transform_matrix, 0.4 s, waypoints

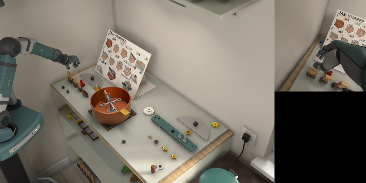R -21 626 125, -37 16 -91, 40 92 0, 23, tips 16 27 124, 24 66 125, 7 66 125. Base. Camera 1208 -564 1270, -41 65 -64, 86 50 -4
matrix: -0.838 0.402 -0.369 -0.021 0.367 0.916 0.163 0.626 0.404 0.002 -0.915 0.125; gripper: 0.023; thumb: 0.016 0.027 0.124; index: 0.024 0.066 0.125; middle: 0.007 0.066 0.125
base: 0.000 0.000 0.000

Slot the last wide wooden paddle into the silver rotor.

matrix: -0.862 0.362 -0.355 -0.032 0.333 0.932 0.144 0.602 0.383 0.006 -0.924 0.092; gripper: 0.027; thumb: 0.016 0.025 0.124; index: 0.024 0.067 0.125; middle: 0.006 0.068 0.125
